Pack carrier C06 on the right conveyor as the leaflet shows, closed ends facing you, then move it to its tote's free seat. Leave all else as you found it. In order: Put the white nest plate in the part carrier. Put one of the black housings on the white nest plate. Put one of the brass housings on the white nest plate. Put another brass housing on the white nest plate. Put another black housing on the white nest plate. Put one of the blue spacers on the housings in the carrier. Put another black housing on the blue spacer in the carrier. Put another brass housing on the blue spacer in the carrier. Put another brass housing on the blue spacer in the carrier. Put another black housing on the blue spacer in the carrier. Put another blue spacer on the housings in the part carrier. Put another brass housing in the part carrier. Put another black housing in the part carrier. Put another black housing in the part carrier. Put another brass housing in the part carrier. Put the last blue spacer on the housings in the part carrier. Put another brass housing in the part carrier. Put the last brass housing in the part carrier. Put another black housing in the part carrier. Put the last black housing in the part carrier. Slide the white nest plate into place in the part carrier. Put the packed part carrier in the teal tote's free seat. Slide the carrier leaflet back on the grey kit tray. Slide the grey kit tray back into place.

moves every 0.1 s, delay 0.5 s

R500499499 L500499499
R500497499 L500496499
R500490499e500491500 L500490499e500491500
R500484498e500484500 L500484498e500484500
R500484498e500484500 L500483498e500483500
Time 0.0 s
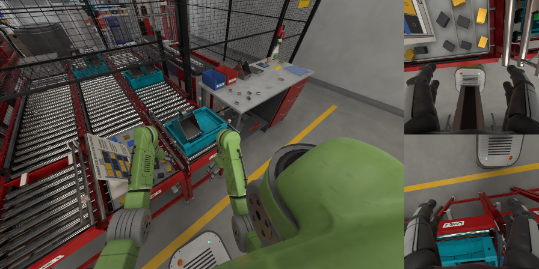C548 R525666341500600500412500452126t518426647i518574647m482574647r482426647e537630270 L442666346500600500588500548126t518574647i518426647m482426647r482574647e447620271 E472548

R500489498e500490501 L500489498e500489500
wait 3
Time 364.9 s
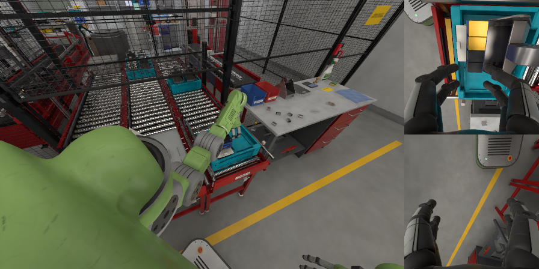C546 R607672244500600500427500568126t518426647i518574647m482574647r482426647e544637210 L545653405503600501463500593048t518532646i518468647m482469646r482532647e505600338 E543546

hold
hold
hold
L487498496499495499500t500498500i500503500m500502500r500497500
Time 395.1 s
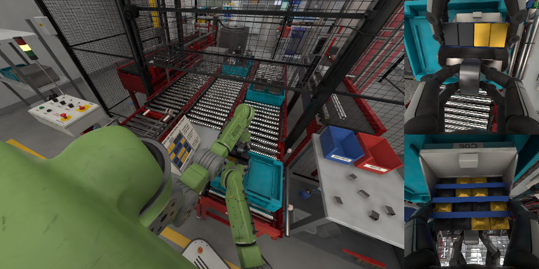C546 R548672362530564570408500539123t519428646i518567647m482567647r482429646e539643241 L556660379510599491409513540028t519520646i518477646m482477647r482521646e504611322 E543546

R524486487 L523482488
R529488485 L529484486
R531491484 L530486484
R530492483 L529488484
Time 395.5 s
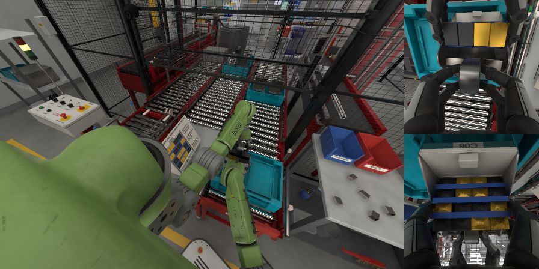C546 R548667362530564570408501539123t519428646i518567647m482567647r482429646e538642241 L555654379510599490409513540028t519521646i518477646m482477647r482521646e504608322 E543546

R529492483 L528488484
R528493484 L527488484
R528494484 L528489485
R529495484 L528491485
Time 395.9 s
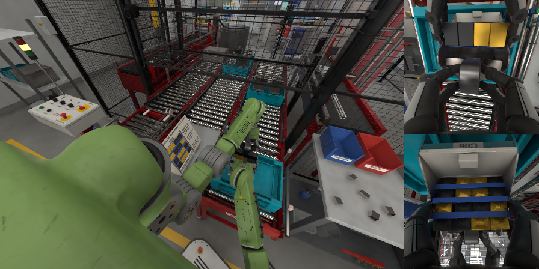C546 R558663358530564571408500539123t519428646i518567647m482566647r482429646e542644238 L565650375510599491409513540028t519521646i518477646m482477647r482521646e510605321 E543546

R529496484 L528492485
R526497485 L526493485
R519499488t500521504 L518494488
R511499491 L510495491
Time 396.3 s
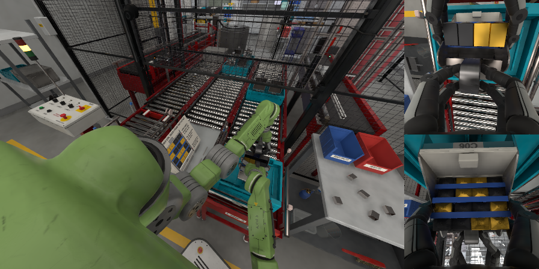C546 R570663352530564571408500539123t519428646i518567647m482567647r482429646e544645233 L578650369510599491409513540028t519521646i518477646m482477647r482521646e516603321 E543546

R503498494 L503493495
hold
hold
L497489498
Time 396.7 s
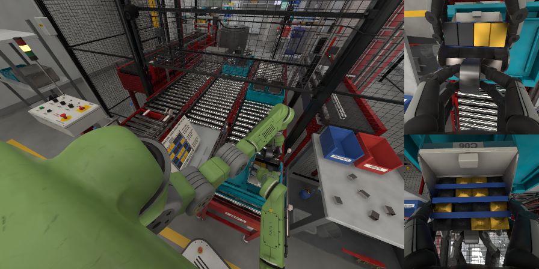C546 R582663348530564571408500539123t519428646i518567647m482567647r482429646e547646229 L589651365510599491409513540028t519521646i518477646m482477647r482521646e524601320 E543546

R499494497
hold
hold
hold
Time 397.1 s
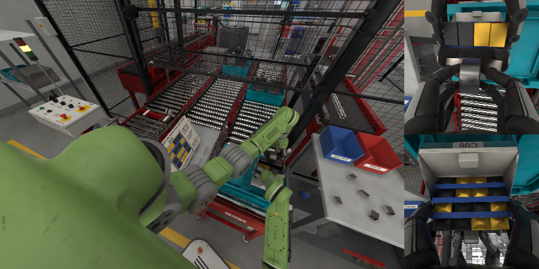C546 R586665345530564571408500539123t519428646i518567647m482566647r482429646e547647228 L594653362510599491409513540028t519521646i518477646m482477647r482521646e526601320 E543546

R497499496 L497494497
R497503496 L496499497
R497505496t499520504i500453501m500453501 L496501497
R497504497 L497500498
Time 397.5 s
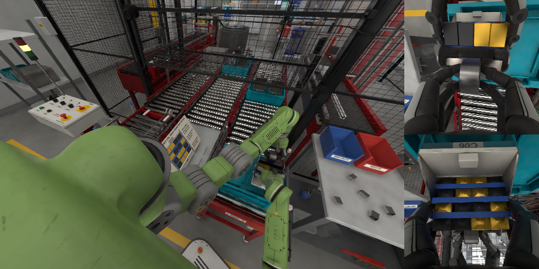C546 R587665346531563571408500539123t519428646i518567647m482566647r482429646e547646228 L594653362511599491409513540028t519521646i518477646m482477647r482521646e526601319 E543546

R498503497 L497499498
R498502497 L497497498
R498500496 L497496497
R498499496 L497495497
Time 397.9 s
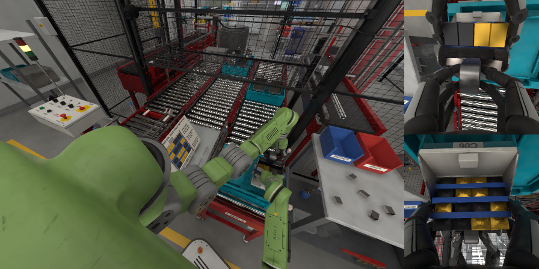C546 R586666345531563571408500539123t519428646i518567647m482566647r482429646e547647228 L594654362511599491409513540028t519521646i518477646m482477647r482521646e526602319 E543546

R498499496 L497495497
R498499497 L497494497
R498498497 L498494498
R498499496 L498495498
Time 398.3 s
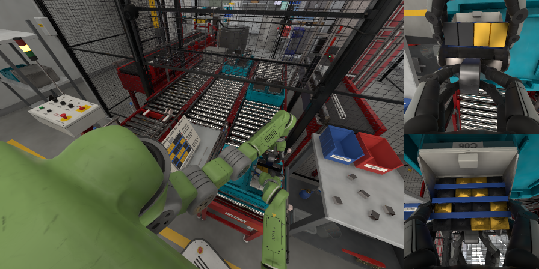C546 R586671346531563571408500539123t518428646i518566647m482566647r482429646e547647227 L594658362511599491409513540028t519521646i518477646m482477647r482521646e525603319 E543546

R498500496 L497496498
R498501497 L497498498
R498502497i500452501 L497499498
R498503497
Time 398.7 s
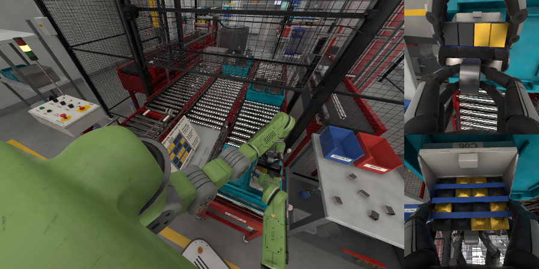C546 R586673345531563571408500539123t518428646i518566647m482566647r482429646e547647226 L594660362511599491409513540028t519521646i518477646m482477647r482521646e525604319 E543546

hold
L498500499
hold
hold
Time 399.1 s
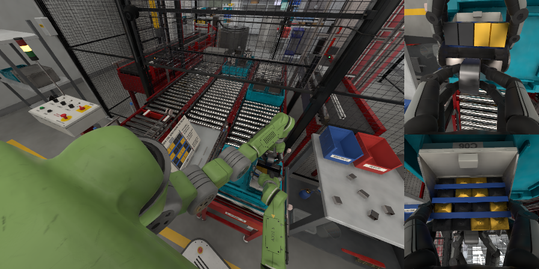C546 R587673346531563572408500539123t518428646i518566647m482566647r482429646e547647227 L594661363511599492409513540028t519521646i518477646m482477647r482521646e526604320 E543546

R499506499t500510503i500476504m500476504r500525505 L498506499t500488496i500519493m500519493r500482493
Rt500501500i500500501m500500501r500500501 Lt500501500i500501500m500501500r500500501
R499506498t500499500i500501500m500501500r500499500 Li500499500m500499500r500501500
Rt500499500i500501500m500501500r500499500 Lt500502500i500499500m500499500r500502500
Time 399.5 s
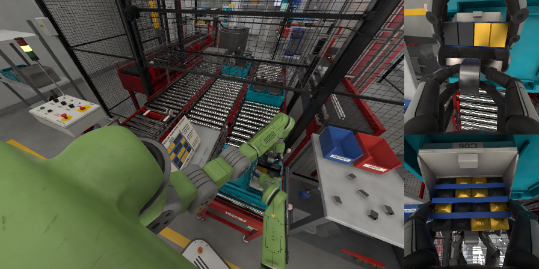C546 R587673347531562572408500539123t518428646i518566647m482566647r482429646e548647228 L594661364511599492409513540028t519521646i518477646m482477647r482521646e526604321 E543546

Rt500498500i500501500m500501500r500500501 Lt500502500i500499500m500499500r500502500
Rt500498501i500502501m500502501r500499501 Lt500503500i500499500m500499500r500502500
Rt500493498i500510498m500509498r500494498 Lt500509500i500492500m500492499r500509500
Rt500492496i500512495m500514494r500491495 Lt500512501i500486500m500486499r500513500
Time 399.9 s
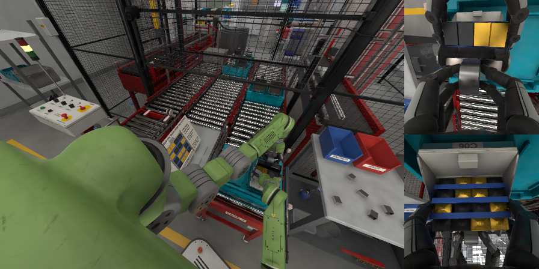C545 R588674348531562572408500539124t518427645i518567647m482567647r482427645e548647229 L595661364511599492409514540029t519521646i518476646m482476647r482521646e527604322 E543546

Rt501495497m500513493r500491495 Lt500511501i500489500m500489500
Rm500508495r500494496 Li500495500m500495500
Rm500501499r500500499
Rr500503501 Lt500502500
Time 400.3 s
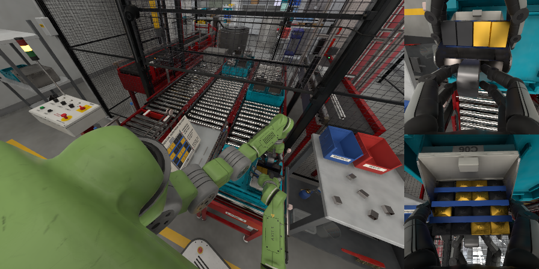C546 R587675347531563571408500540126t518424645i518570647m482571647r482423645e548647228 L594663364511599492409514540035t519524646i518473646m482474647r482524646e526605321 E543546

Rm500498501 Lt500503500
hold
R498498495r500501501 L498495499
R494496487 L498487499
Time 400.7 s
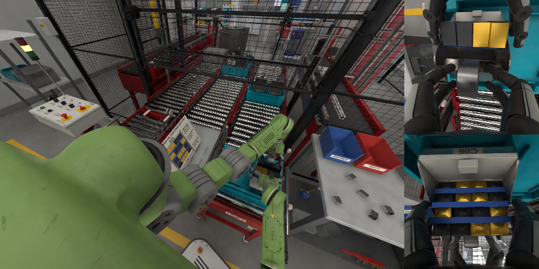C546 R587675347531563571408500540126t518417642i518581642m482585641r482414640e548647228 L595662364511599492409514540057t519535647i518462647m482462647r482536646e527605321 E543546

R490495477 L495476498t500499500
R487493467 L489466496
R486492461 L485464495e493489499
R486492457 L484468495e492488499
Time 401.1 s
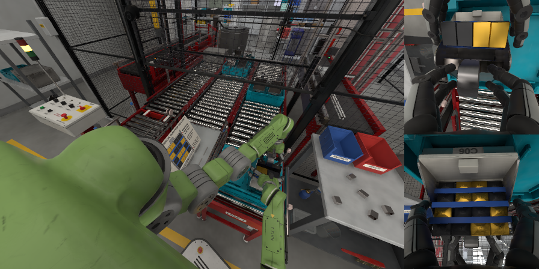C546 R587675347531563571408500540126t519417642i518582642m482583641r482417641e548647228 L594662364511599492409514540059t519537646i518462647m482463647r482536646e527605321 E543546

R487493455 L485475496
R488494456 L488483497
R490495462 L492490499
R492497470
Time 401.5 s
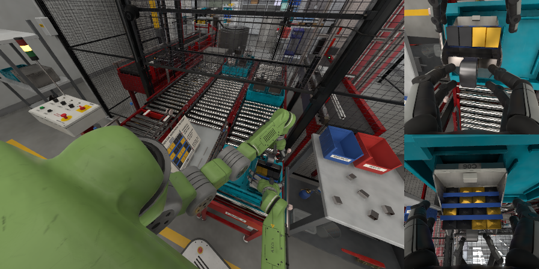C546 R583673337531563571408500540126t519417642i518582642m482583641r482418642e545649218 L592653363512599492409514540059t519538647i518463647m482463647r482536646e525604320 E543546

R494498476
R495498481
R497498487 L499499499
hold
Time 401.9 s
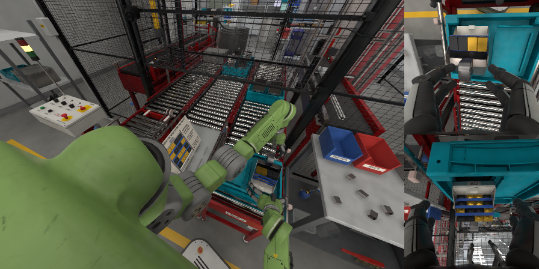C545 R578671318531563571408500540126t519417642i518582642m482583641r482418642e541649201 L587642362512599492409514540059t519537647i518463647m482463647r482536646e522601320 E543546

hold
hold
hold
hold
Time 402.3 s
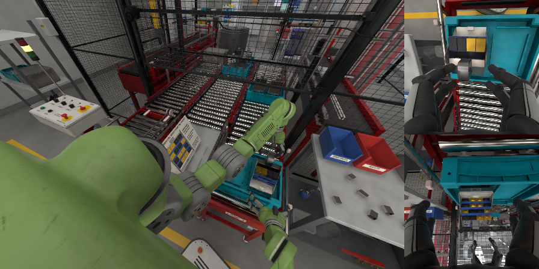C546 R575670307531563571408500540126t519417642i518582642m482583641r482418642e538646189 L586642362511599492409514540059t519537647i518463647m482463647r482536646e521600320 E543546

hold
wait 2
R498499498
hold
hold
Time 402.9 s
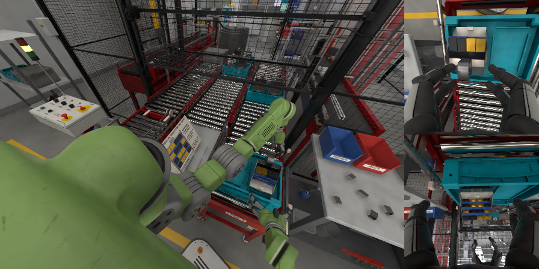C546 R575669306531563571408500540126t519417642i518582642m482583641r482418642e538646188 L586642362511599492409514540059t519537647i518463647m482463647r482536646e521600320 E543546

hold
B500503500
B498513500
B496526500
B494538500
B492547500
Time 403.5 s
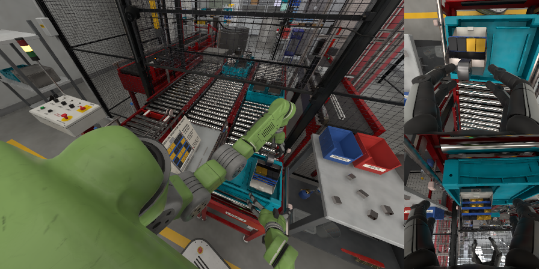C546 R575669306531563571408500540126t519417642i518582642m482583641r482418642e538646187 L586642362511599492409514540059t519537647i518463647m482463647r482536646e521600320 E543546

B491553500
B492553500
B492550500
L504499496500500500500 B493543500
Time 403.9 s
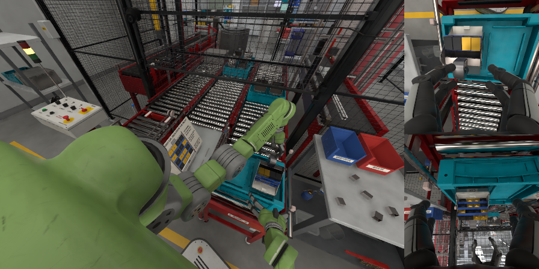C545 R573670307530563572408499540126t519417642i518582642m482583641r482418642e537646188 L584642363511599492409513540059t519537647i518463647m482463647r482536646e520600321 E543546

B495533500
B497520500
hold
hold
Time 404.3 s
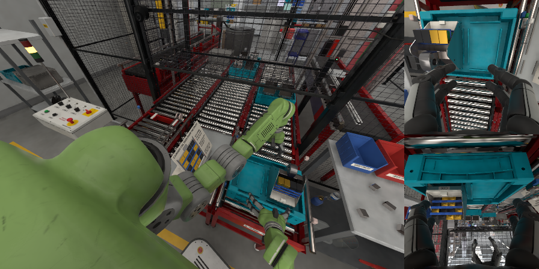C546 R575669305531563571408501540126t519417642i518582642m482583641r482418642e542646185 L586641362512599491409514540059t519537647i518463647m482463647r482536646e525600317 E543546

hold
hold
hold
L495500502
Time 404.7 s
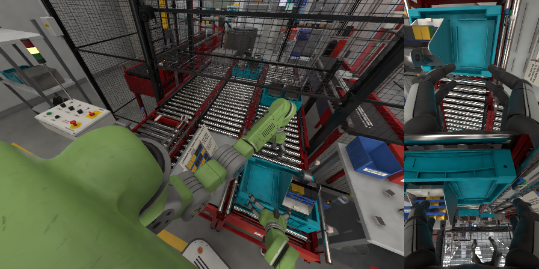C546 R576669305531563571408501540126t519417642i518582642m482583641r482418642e540646186 L587642361512599491409515540059t519537647i518463647m482463647r482536646e524600318 E543546

hold
hold
hold
hold
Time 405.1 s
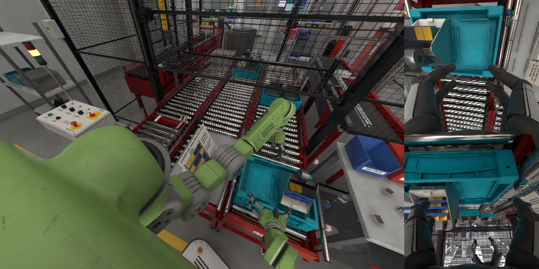C545 R574669306531563571408500540126t519417642i518582642m482583641r482418642e537646188 L585641362511599492409514540059t519537647i518463647m482463647r482536646e520600321 E543546

L489498502500500498500t500497500i500503500m500503500r500497500
L474498508499500496500t500491500i500509500m500509500r500491500
L461500514498500494500t500488500i500512500m500512500r500488500
L452502518497499493500t500497500i500504500m500504500r500496500
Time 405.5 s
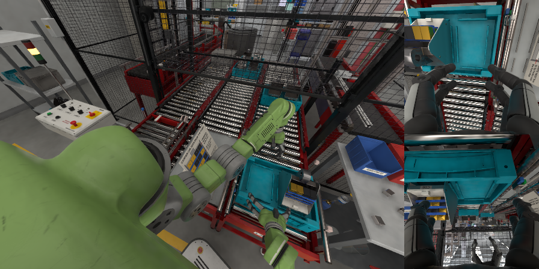C546 R575669305531563571408500540126t519417642i518582642m482583641r482418642e539646187 L586642362512599491409514540059t519537647i518463647m482463647r482536646e522600319 E543546

L446503520497499493500t500489497i500517496m500517496r500484496
L444503521497500494500t500497500i500504500m500503500r500497500
L444503521498500495500t500492499i500510498m500510498r500490498
L445503521498500496500t500486496i500519494m500519494r500481494
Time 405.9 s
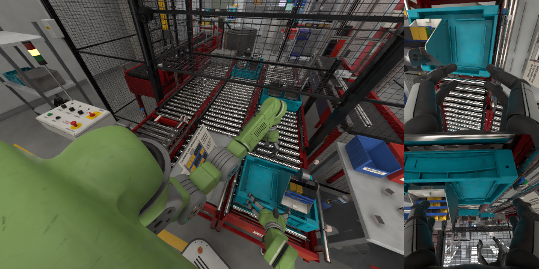C545 R574669306531563571408500540126t519417642i518582642m482583641r482418642e537646188 L578641365516598491410518540049t519532647i518467647m482467647r482532646e516603320 E543546

L445503520498500497500t500502501i500497501m500497501r500503501
L444503521499500498500
L444504521499500498500
L444504520499500498500
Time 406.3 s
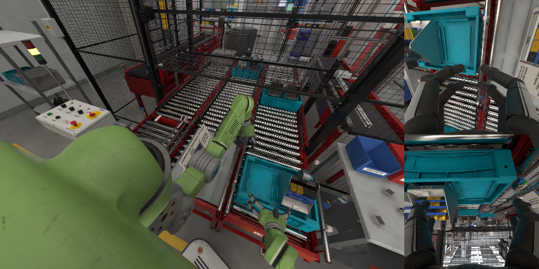C546 R575669306531563571408500540126t519417642i518582642m482583641r482418642e539646187 L559642372525596487412528538028t519523645i518479645m482479645r482521645e502609321 E543546

L445505519499499498500
L445507519499499497500e476491511
L445508519499500496500
L446508518499500496500
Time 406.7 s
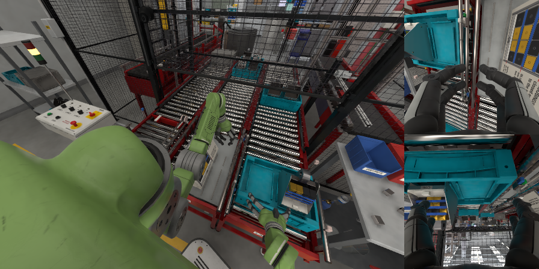C546 R575669306531563571408500540126t519417642i518582642m482583641r482418642e538646187 L534644382531594486414534537023t519521646i518482645m482482645r482518645e488609323 E543546

L450509516499499496500
L455509513499499496500
L463507510499500497500
L472506508500500498500
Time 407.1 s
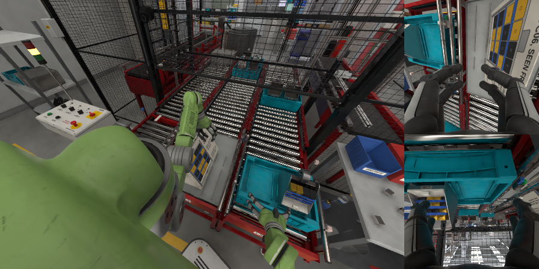C546 R575669306531563571408500540126t519417642i518582642m482583641r482418642e538646187 L507647393537591483416540536033t519525647i518476647m482476646r482524646e478607327 E543546

L485505504500499499500
L495505500
L499503498501500500500
hold
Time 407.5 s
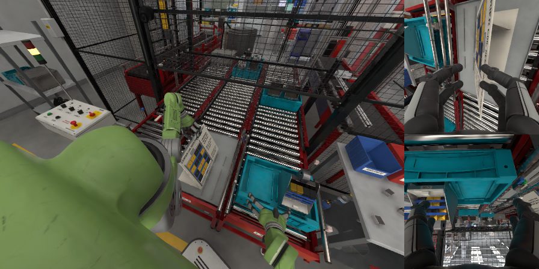C546 R575669306531563571408500540126t519417642i518582642m482583641r482418642e539646187 L488651399543588482418547534033t519525647i518476647m482476646r482524646e467604334 E543546

hold
hold
hold
hold
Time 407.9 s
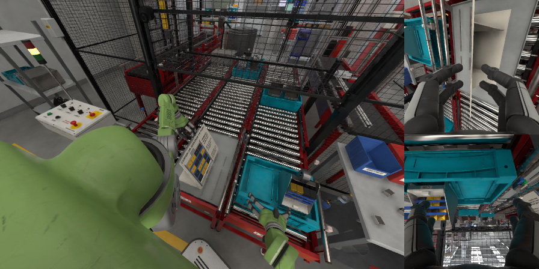C546 R575669306531563571408500540126t519417642i518582642m482583641r482418642e539646187 L480654402545587481419549533033t519525647i518476647m482476646r482524646e463603337 E543546

hold
L501500498
hold
L500500498
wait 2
L507508497
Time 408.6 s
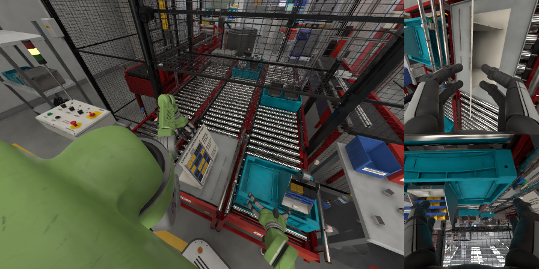C546 R575669306531563571408500540126t519417642i518582642m482583641r482418642e539646187 L480654402545587481420549534033t519525647i518476647m482476646r482524646e463603337 E543546

L514517496499500500500
L514521495
L512519495
L508514495
L505508496
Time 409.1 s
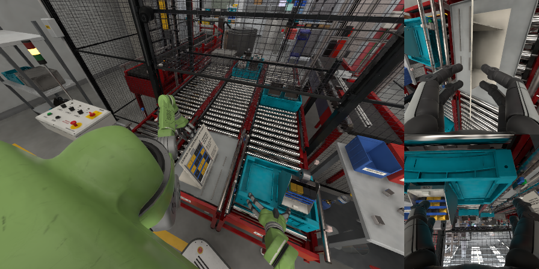C546 R575669306531563571408500540126t519417642i518582642m482583641r482418642e539646187 L480655402545587481420549534033t519525647i518476647m482476646r482524646e463604337 E543546

hold
L501500498
hold
Lt500497500i500503500m500502500r500498500
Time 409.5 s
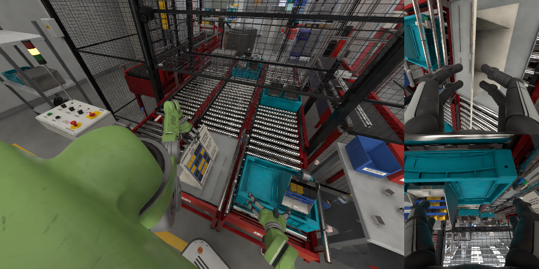C546 R575669306531563571408500540126t519417642i518582642m482583641r482418642e538646187 L486664400545587480420549533033t519525647i518476647m482476646r482524646e465610335 E543546

Lt500495500i500505500m500505500r500496500
Lt500494500
Lt500495500i500505500m500505500r500496500
Lt500495500i500505500m500505500r500496500
Lt500495500i500505500m500505500r500496500
